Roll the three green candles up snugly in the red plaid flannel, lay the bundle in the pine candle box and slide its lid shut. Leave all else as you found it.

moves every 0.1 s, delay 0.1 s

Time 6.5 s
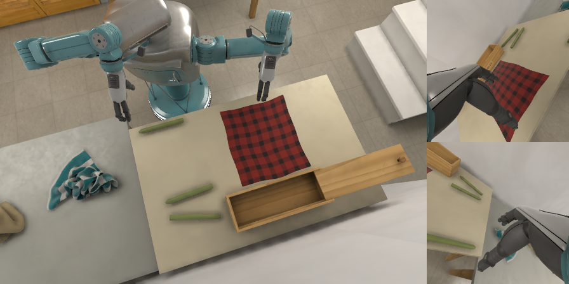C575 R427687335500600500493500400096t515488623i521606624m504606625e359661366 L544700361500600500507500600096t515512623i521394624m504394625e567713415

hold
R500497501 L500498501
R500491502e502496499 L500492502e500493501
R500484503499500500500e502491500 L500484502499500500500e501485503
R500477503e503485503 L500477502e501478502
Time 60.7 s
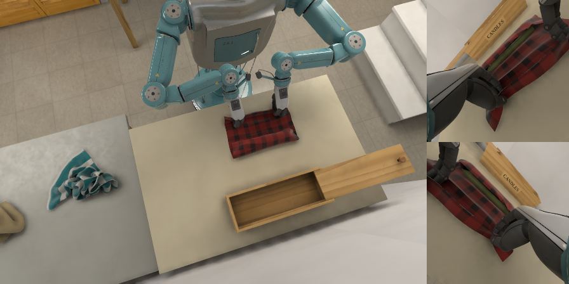C575 R524742342500600498527498404001t516541622i521556623m505559624e446701349 L568742353501600498473502596011t515465624i521439625m504438625e631698401

Lt500496500i500504500m500505500
Lt500495500i500505500m500505500
Rt500503499i499497500m500499500 Lm500505500
Lt500495500i500505500m500505500
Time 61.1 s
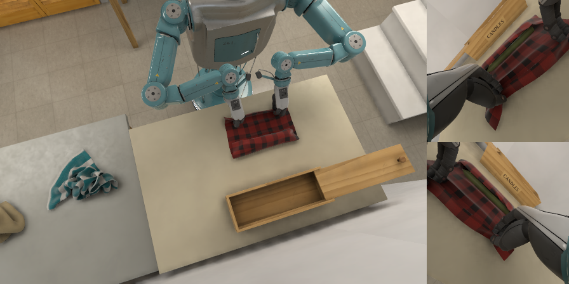C575 R524742342501600498527498404000t516541622i521556624m505558624e446701349 L568742354500600498473502596003t515462625i521443625m504444625e631698401

R500499500m500499500 L500499499t500494500i500505500m500505500
R501490498501500500500t500503499i500496499m500499500 L501491498501500500500t500494500i500506500m500505500
R501479495502500500500t500504499 L501481496502500501500t500493499i500507498m500506499
R502472491m500499500 L502474492t500495498i500505498m500502499
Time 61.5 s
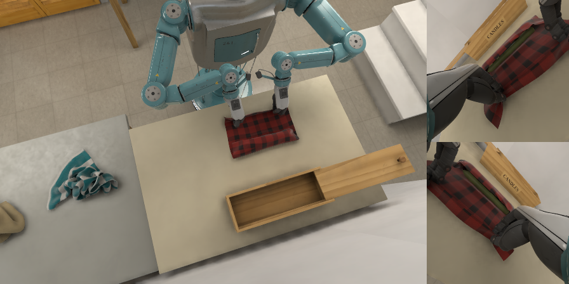C575 R525738341501600499527499404000t516542622i521555625m505557624e447699348 L568738353500600499473501596000t516460626i521446627m504449626e631696400

R503469487 L503471488t500490497i500508498m500503498
R505469483500500501500m500498500 L505471483t500486495i499510496m500504497
R506472481 L506473482t500485495i499511496m501505497
R504482487i500495499 L504482487
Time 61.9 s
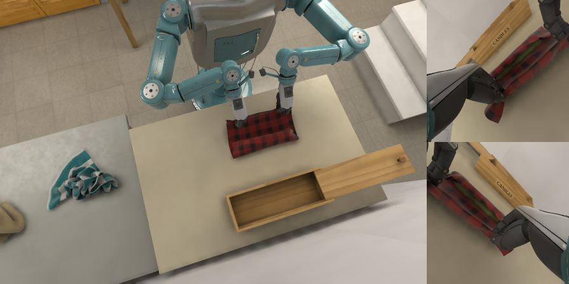C575 R526727336500600500527500404000t516542622i521556625m505556624e449692346 L570727348500600500473500596000t516460626i522447626m504449625e630690398

Rt501505499
R500499499 Lm500504498
Ri499495498m500498499 Lt500485495
Rt500506498i499494498
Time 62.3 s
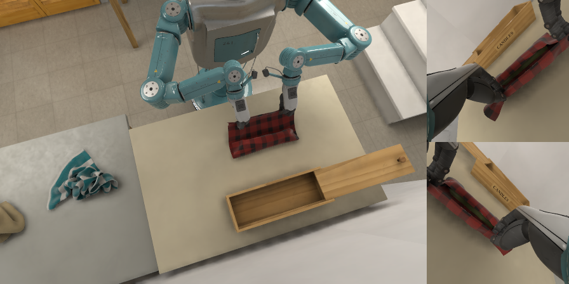C575 R527723333500600500527500404000t516542623i521555625m505555625e449691346 L570724345500600500473500596000t516459626i522447626m504450625e630689398

hold
R501498497 L501498497
R504491487501500500500t501506498e502491499 L504490487e498491497
R507484476502500500500 L506484477502500500500e496487495
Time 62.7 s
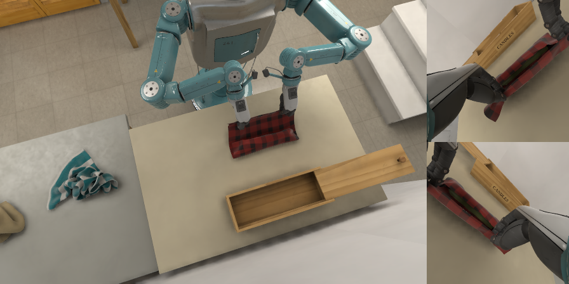C575 R528722331500600500527500404000t515542623i521555625m505555624e450690346 L571723343500600500473500596000t516459626i522447626m504450625e630688398

R508483469503500501500 L508484471503500501500e493488493
R509487467504500501500 L509488469504500501500
R510493465505500501500 L509492467505500501500
R510498465505500501500 L509497467505500501500
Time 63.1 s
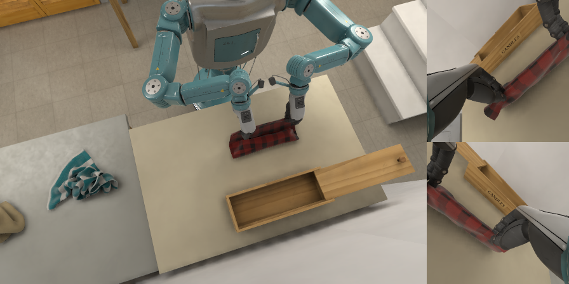C575 R532717316498600508527508404000t515542623i521555625m505555624e455686345 L575717329498600508473492596000t516459626i522447626m504450625e626684394

R509504465505500501500 L509503467505500502500
R509509467505500501500 L509507467505500502500
R509515468506500502500 L509513469505500502500
R508520471507500502500 L508518472506500502500
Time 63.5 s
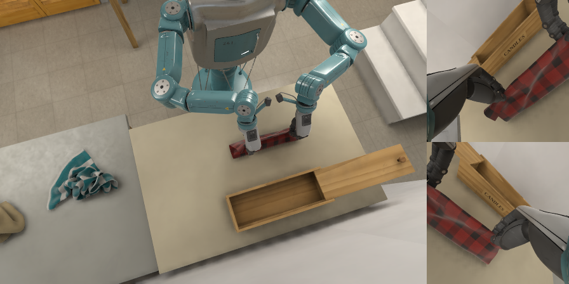C575 R535720305496599515527516405000t515542623i521555625m505555624e463686344 L578720318496599515473485595000t516459626i522447626m504450625e619684389

R507526476507500502500 L507524476507500502500
R505531482508500502500 L505529481508500502500
R503533490509500503500 L503531489509500502500
R501532498508500503500 L501530496508500502500
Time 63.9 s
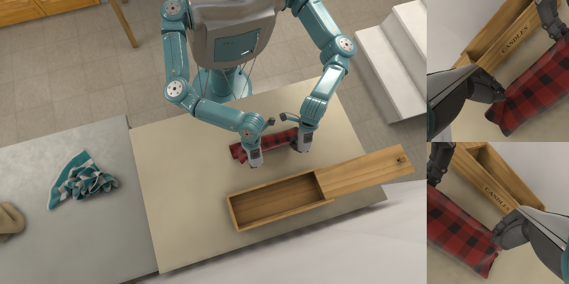C575 R537733297492595529526531408000t515542623i521555625m505555624e473689345 L580732310492596528474470592000t516459626i522447626m504450625e611687385

R499526504505500502500 L499525503506500502500
R498520508503500501500e495508500 L498519507504500501500e500506502
R497513509 L498512508
R498507508 L499507507
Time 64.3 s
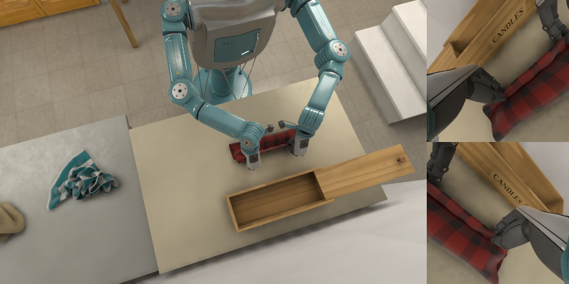C575 R536740301490594533526534410000t515542623i521555625m505555624e473692346 L579739313491594533474466590000t516459626i522447626m504450625e610690384

R498504505 L499504504
hold
R500500500
L500500501
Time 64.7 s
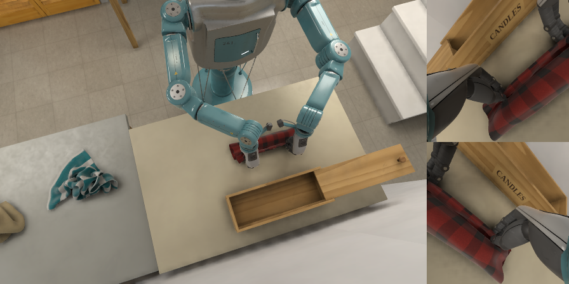C575 R536741301490594533526534410000t515542623i521555625m505555624e472693346 L579740314491594533474466590000t516459626i522447626m504450625e611691385

hold
hold
hold
R500501501493500498500 L500500500493500498500
R499501502487500496500 L500501501487500496500
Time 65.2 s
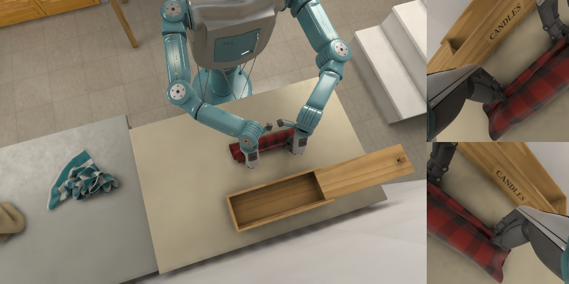C575 R536741301491595530526531409000t515542623i521555625m505555624e470693345 L579740314492595530474469591000t516459626i522447626m504450625e612692386

R498501502484500495500 L500501503484500496500
R499500502485500495500 L499501502485500496500
R500501500490500497500t500502499i500498498m500501500 L500501499490500498500t500492497i498505498m500500499
R501500497t500497501i500501500m500502501 L501501497496500499500t500495498i499504499m500499500
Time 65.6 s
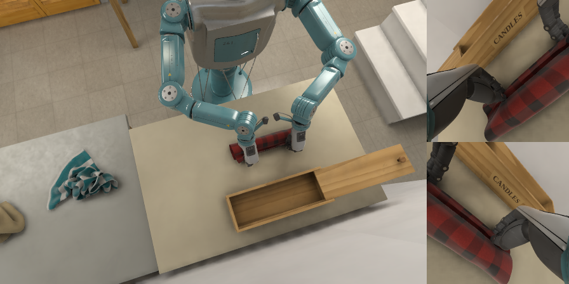C575 R536741301497599511527512405000t515542623i521555625m505555624e462697346 L579740314497599512473488596000t516459626i522447626m504450625e619694390

R502501494t500488502i500509500m499509501 L502503495t499505499i499493500m500492500
R502501493t500491502i500504501m500504501 L502503493t500501499i500500499m500497501
R503498491t500489501i500508500m500508500 L502500491t500507499i500492500m500493500
R503494490t500497500i500502500m500501500 L502495490t500502500i500499499m500499500
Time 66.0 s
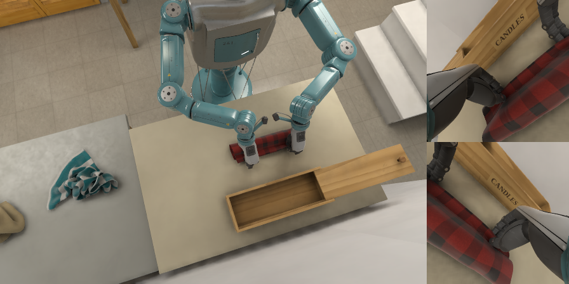C575 R536741299497599510527510404013t515533625i521561625m504561625e464696346 L580741311497599510473490596002t515461625i521444626m504444626e618694389

R502489493t500493500i500507500m500506500 L502490493t500507500i500494500m500494500
R501485498t500499500i500502500m500501500 L501485498t500510500i500491499m500490500
R500479505t500494500i500506500m500506500 L499479505499500501500t500515500i500485500m500485500
R500475513499500498500t500490500i500510500m500510500e492488498 L497475512t500501500i500499500m500499500e510487505
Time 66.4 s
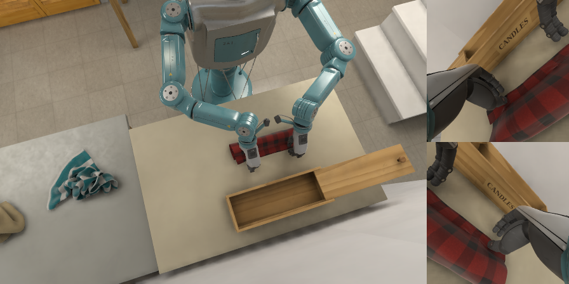C575 R537736297497599510527510404023t515528625i521566625m504566625e465693345 L580737309497599510473490596019t515470624i521436625m504436625e617692389

R499477527499501496500t500484500i500515500m500515500 L494478524497500502500t500502500i500499500m500499500
R498485540499501494500t500482500i500517500m500516500 L491483537496500504500t500505500i500496500m500496500
R499492551499500493500t500484500i500515500m500515500 L489492548495500506500t500513500i500487500m500487500
R499496557498500492500m500510500 L488496554495499506500t500517500i500483500m500485500
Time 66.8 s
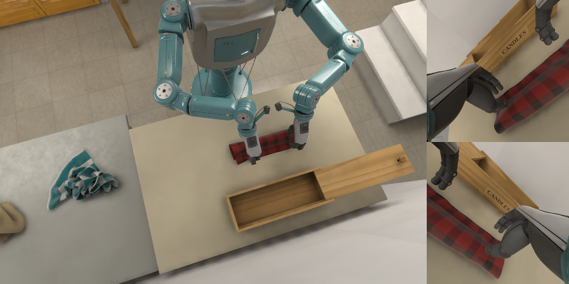C575 R537728309504600508527506404057t515511625i521583626m504583625e457693345 L577728320493600505473493596031t515476625i521430625m504430625e627691395

R499498557498500492500e483508503 L488498554495499506500t500518500i500483500m500483500e525506525
R498499552499500493500e488506503 L488499550495500505500i500488500m500487500e521504522
R499500539500500495500 L491499538497500504500m500492500
R500500527500500497500 L494500525498500503500
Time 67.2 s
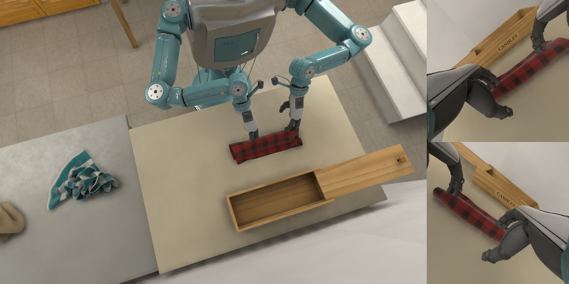C575 R537727331515599504528500404072t515503625i521590626m504590626e451696346 L572727341486599496473500596069t515495625i521411626m504411626e636693404

R500500513 L497500512
hold
R500501500501500500500
hold
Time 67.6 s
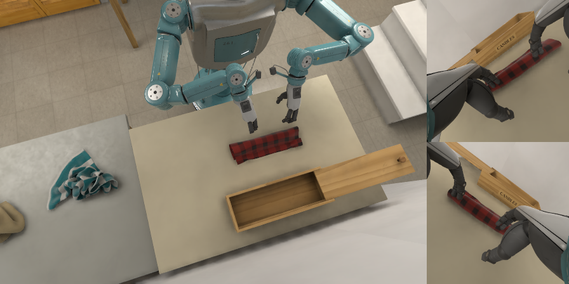C575 R537727336516599504527500404072t515503625i521590626m504590625e451697347 L571727346484599495473501596072t515497625i521410626m504410626e637694406

R500500500
B504499500
B516496500
B532493500
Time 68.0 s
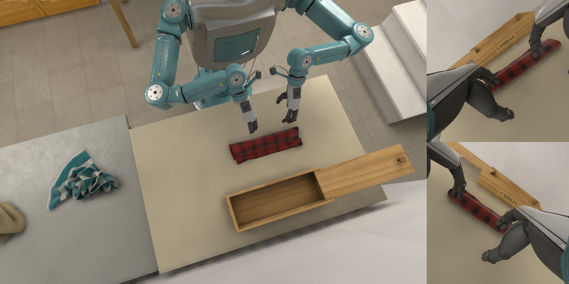C575 R537727335516599505527500404072t515503625i521590626m504590625e451697344 L571727345484599495473501596072t515497625i521410626m504410626e637693403

B544490500
B546489499
B540490499
B526494500
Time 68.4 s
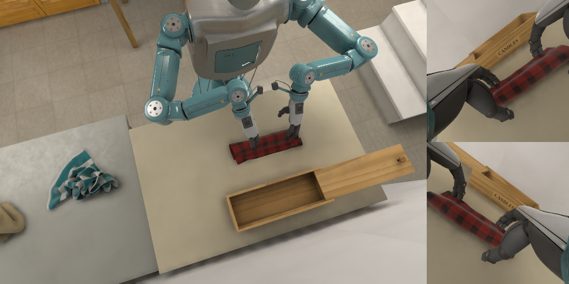C575 R538728316516599505527500404072t515503625i521590626m504590625e452697325 L572727325484599495473500596072t515497625i521410626m504410626e637694384

hold
hold
hold
hold
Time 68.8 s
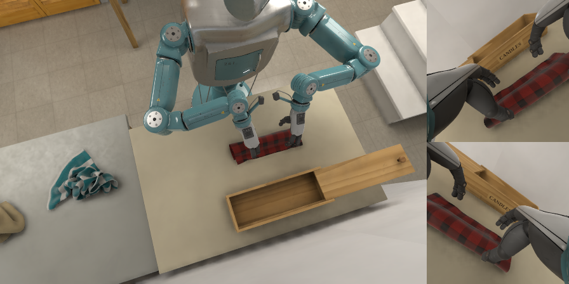C575 R538727312517599505527500404072t515503625i521590626m504590625e452697323 L572727322484599495473500596072t515497625i521410626m504410626e638693381

hold
hold
hold
hold
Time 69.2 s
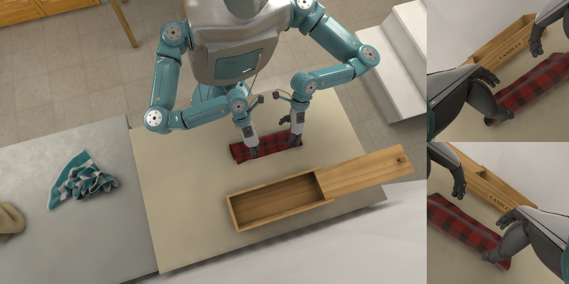C575 R538727312516599505527500404072t515503625i521590626m504590625e452697323 L572727322484599495473500596072t515497625i521410626m504410626e638693381

hold
Lt500501500i499498500m500502499
Lt500505500i498494500m500517494
Lt500510500i496489500m501535479
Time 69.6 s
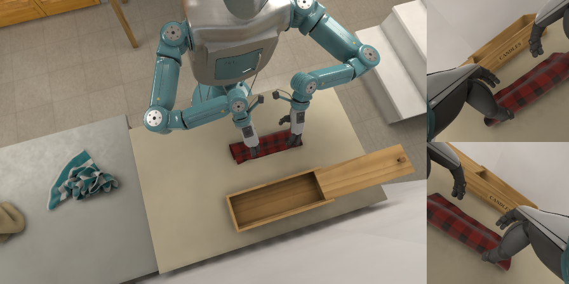C575 R538727312516599505527500404072t515503625i521590626m504590625e452697323 L572727321484599495473500596072t515500625i520406626m504420622e638693381

Lt500513499i495488499m502542458
Lt500510498i496492498m502528457
hold
Li499498499
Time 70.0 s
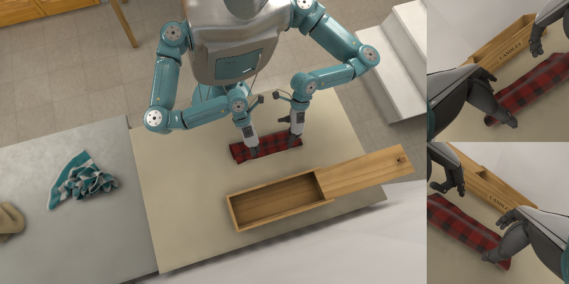C575 R538727312516599505527500404072t515503625i521590626m504590625e452697323 L572727321484599495473500596071t515511623i516395624m506456578e638693381

Lm500501497
hold
Ri500501500 Lm500500499
Rt500497500i498504500m500490498
Rt500491500i496510500m500469484
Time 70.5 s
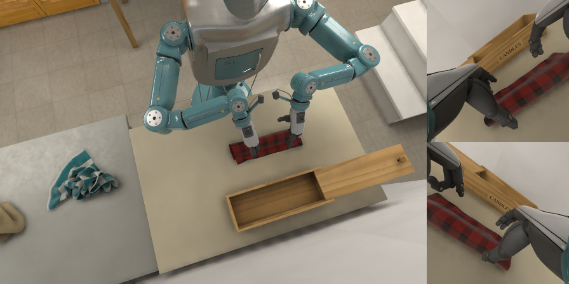C575 R538727312516599505527500404072t515503625i521591626m504590625e452697323 L572727321484599495473500596069t515512623i515398625m506457574e638693381

Rt500487499i495512499m501456461
Rt500488498i496510498m502467456
Rm502485470
Ri499502499
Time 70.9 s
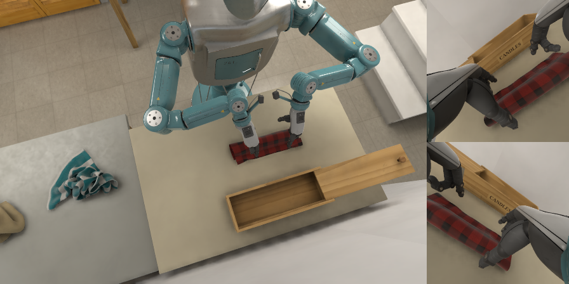C575 R538727312516599505527500404070t515490624i516604624m506545584e452697323 L572727321484599495473500596069t515512623i515398625m506456574e638693381

Rm500499494
hold
hold
hold
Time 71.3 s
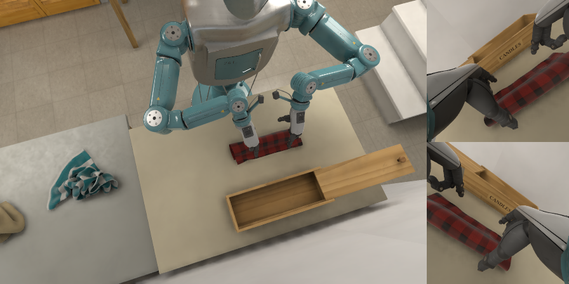C575 R538727312516599505527500404070t515488623i515603625m506543575e452697323 L572727321484599495473500596069t515512623i515398625m506456574e638693381

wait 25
Rt500502501i500498501 Lt500498501i500501500
R500502500t500512502i500493501 L500502500t500489502i500506501
R500505500t500515502i499488501 L500505500i500511500
R499510500t500508501i499494501 L499510500t501491501i500505500
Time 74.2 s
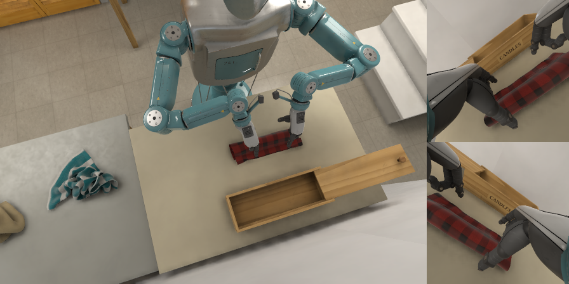C575 R538728312516599505527500404061t515494625i515598626m506543575e452697323 L572728321484599495473500596060t515506624i515404627m506456574e638694381

R499515500t500504501i500496501m500500498 L499514500500499500500t500497501i500499500m500500499
R499518500500499500500t500499499i500500499m500500499 L499518500t500500499i500496499m501500500
R499519500t500501499 L499520501t500498499i500500499m500500501
R499519500i500500499m500500501 L499519501t500499499i500504499m500500501
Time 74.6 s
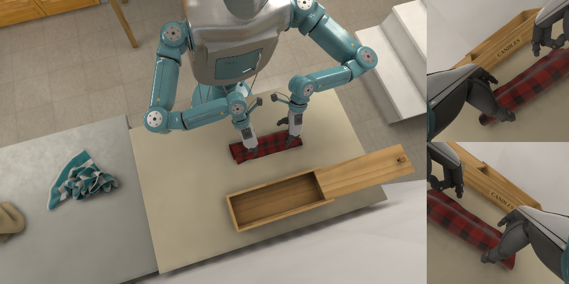C575 R538734312516599505528500404052t515501625i515592626m506543574e451701324 L572734322484599495472500596055t515501625i515405627m507456574e637698382

R500517500t500501500i500499500 L499516500500499500500t500499500i500503499
R500513500t500508501i500491501m500500499 L499513500t500491500i500501500m500500499
R500509499t500503500i500497500m500501500 L499510500t500497500i500499499
R500506500t500504500i500496500 L500507500t500495500i500502499
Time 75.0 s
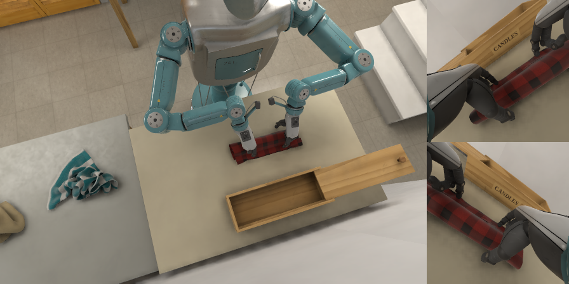C575 R538740312516599505528500404046t515505625i515588626m506543574e450704325 L571740322484599495471500596048t515495624i515409626m506456574e637701383

R500504500t500502500i500497500m500500501 L500504500t500495500
Rt500504500i500496500 Li500505500m500500501
Ri500496500 Lt500496500i500506500
Ri500497500 Lt500496500i500506500
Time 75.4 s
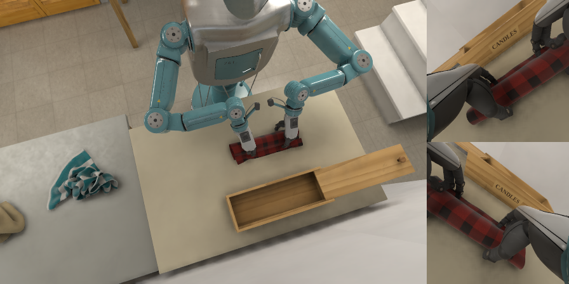C575 R538741312516599505528500404041t515508625i515585626m506544574e450705325 L571742322484599495471500596041t515490624i515412625m506456574e637702383

Rt500503500i500496500 Lt500496500i500505500
Rt500503500i500496500 Li500505500
Rt500503500i500496500 Lt500497500i500505500
Rt500503500i500495500 Lt500497500i500505500
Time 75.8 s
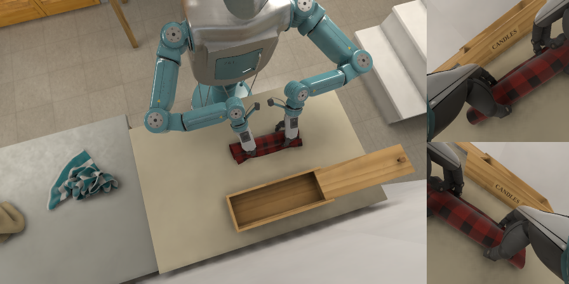C575 R538741312516599505528500404035t515512625i515580626m506544574e450705325 L571742322484599495471500596035t515487624i515418625m506456574e637702383

Rt500503500i500495500 Li500505500
Rt500504500i500495500 Lt500496500
Rt500504500i500494500 Li500505500
Rt500504500i500494500 Lt500496500i500501500
R500501500t500505500i500493500
Ri500497500 Lt500496500
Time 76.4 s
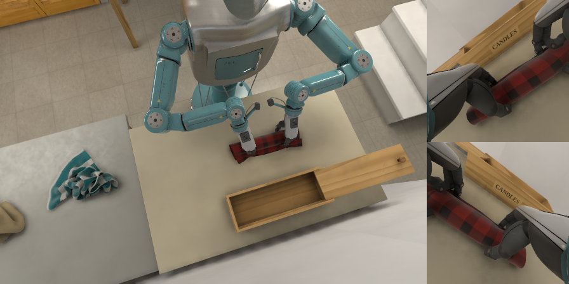C575 R538741312516599505528500404032t515513625i515577626m506543574e450705325 L571741322484599495472500596033t515486625i515418625m506456574e637702383

Ri500498499 Lt500495500i500501500
Rt500506499
Li500501500
Rt500502500 Lt500497499i500503500
Rt500507499i501491499m500500499 Lt501491498i501510499m500500498
Rt501514498i502485498m500500497 Lt501485497i502516498m500500497
Rt501518497i502482497 Lt501483498i502517498m500500497
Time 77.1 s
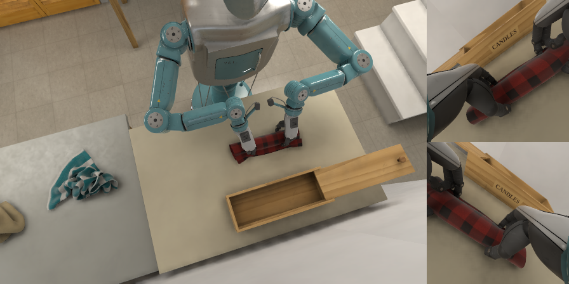C575 R538741312516599505528500404029t515515624i515574625m506543572e450705325 L571741322484599495472500596030t515484624i515421625m506456572e637702383

Rt501518497i502484497m500500497 Lt501483498i501515498m500500497
Rt501517497i501486497m500500497 Lt501484497i501513498m500500497
Rm500500497
Ri501485497m500500497 Lt501484497i501514498m500500497
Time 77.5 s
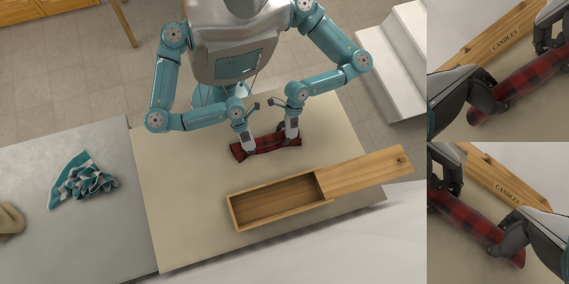C575 R538741312516599505528500404024t515518624i515571625m506544568e450705325 L571741322484599495472500596023t516479624i516426625m506456568e637701383

Rt501517497m500500497 Li501515497m500500497
Rt501517497i502485496m500500497 Lt501485497i501514497m500500497
Rt501518497i502485496m500501498 Lt501484497i501515497m500499497
Rm500501498
